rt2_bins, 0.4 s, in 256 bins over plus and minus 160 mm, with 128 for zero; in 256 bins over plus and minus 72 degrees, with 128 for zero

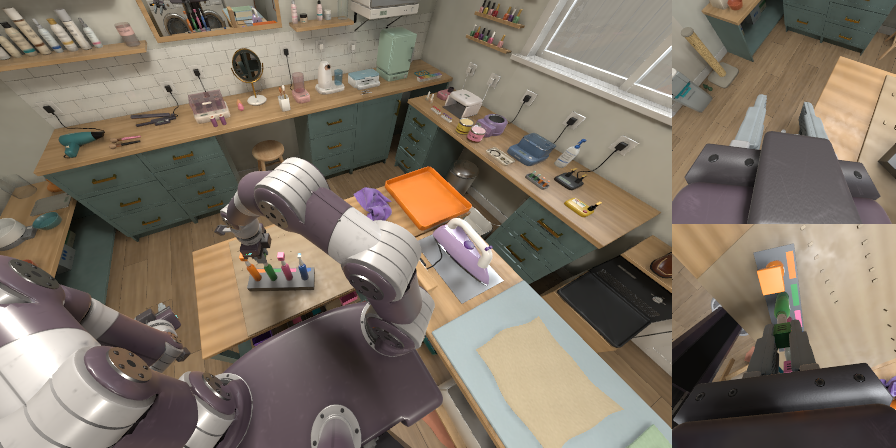R 418 44 213, 0 1 -100, 92 -40 0, 19. L 366 366 216, 71 42 -57, 36 -91 -22, 44. Base. Camera 9 -29 866, 53 -25 -81, -42 -91 0

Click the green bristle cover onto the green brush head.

0 127 128 120 128 128 128 225 127 128 129 128 128 128 136 128 128 128
